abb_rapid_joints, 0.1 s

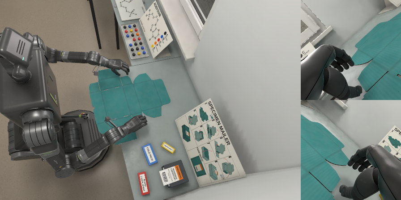R joints -2 17 -4 120 26 -48 -8, 465 -182 55, 44 16 -88, 83 30 47, 47, tips 16 15 124, 21 77 125, 4 77 125, -12 78 122, -27 79 109. L joints -1 31 -15 120 19 -40 12, 461 183 46, 44 -16 -89, -84 29 -47, 48, tips 15 -14 125, 21 -76 125, 4 -77 125, -12 -78 122, -27 -79 109. Torso joints 277. Base. Camera 308 -534 1200, 21 37 -90, 95 -30 10
T_ROB_R: MoveAbsJ [-2.1,17.4,-4.5,120.1,26.2,-48.0,-7.7], vmax, fine, tool0;
T_ROB_R: g_MoveTo 47.0;
T_ROB_R: Set_thumb [16.2,15.0,124.0];
T_ROB_R: Set_index [20.8,76.9,125.2];
T_ROB_R: Set_middle [4.2,77.0,125.2];
T_ROB_R: Set_ring [-12.3,77.5,121.7];
T_ROB_R: Set_little [-27.4,79.4,109.3];
T_ROB_L: MoveAbsJ [-0.6,31.3,-15.2,119.6,18.9,-40.5,12.4], vmax, fine, tool0;
T_ROB_L: g_MoveTo 47.5;
T_ROB_L: Set_thumb [15.0,-14.2,124.9];
T_ROB_L: Set_index [20.9,-76.4,125.2];
T_ROB_L: Set_middle [4.0,-77.0,124.8];
T_ROB_L: Set_ring [-12.3,-77.5,121.6];
T_ROB_L: Set_little [-27.4,-79.3,109.4];
Set_torso [276.6];
Set_base [0.0,0.0,0.0];

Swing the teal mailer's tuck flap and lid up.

T_ROB_R: MoveAbsJ [2.7,18.0,-5.5,118.7,29.7,-53.2,-6.1], vmax, fine, tool0;
T_ROB_R: g_MoveTo 52.0;
T_ROB_R: Set_thumb [15.2,12.0,124.0];
T_ROB_R: Set_index [20.8,81.9,125.2];
T_ROB_R: Set_middle [4.2,82.0,125.1];
T_ROB_R: Set_ring [-12.3,82.5,121.7];
T_ROB_R: Set_little [-27.4,84.4,109.3];
T_ROB_L: MoveAbsJ [-5.7,30.1,-11.6,125.4,19.5,-47.5,17.7], vmax, fine, tool0;
T_ROB_L: g_MoveTo 50.1;
T_ROB_L: Set_thumb [15.0,-13.2,123.9];
T_ROB_L: Set_index [20.9,-80.4,125.2];
T_ROB_L: Set_middle [4.0,-80.0,124.8];
T_ROB_L: Set_ring [-12.3,-80.5,121.6];
T_ROB_L: Set_little [-27.4,-83.3,109.4];
Set_base [0.0,-0.1,0.0];
